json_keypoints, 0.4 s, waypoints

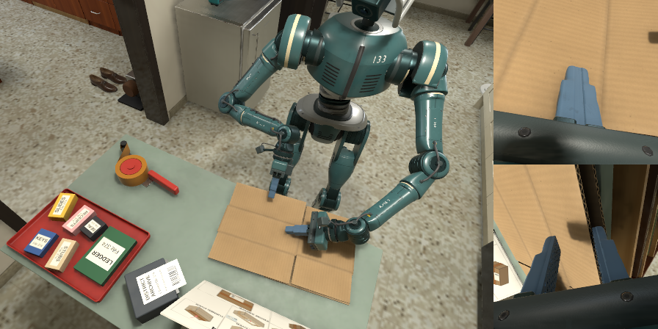R 449 -142 45, 64 0 -77, -77 0 -64, 35. L 559 -54 28, 4 -87 -50, -100 -4 -1, 0. Base. Camera 1011 -109 893, -60 -14 -79, -30 95 6
{"right": {"points": [372.1, -142.5, 137.1, 469.9, -142.3, 62.3, 427.8, -142.1, 27.3]}, "left": {"points": [553.8, 50.1, 87.5, 548.8, -54.5, 28.0, 568.8, -53.6, 28.1]}, "base": [0.0, 0.0, 0.000]}

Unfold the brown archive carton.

{"right": {"points": [354.4, -143.1, 141.2, 469.8, -143.0, 98.3, 440.1, -142.7, 52.8]}, "left": {"points": [553.1, 50.6, 82.6, 547.8, -53.1, 21.5, 568.2, -52.2, 21.6]}, "base": [-0.2, -0.2, 0.000]}
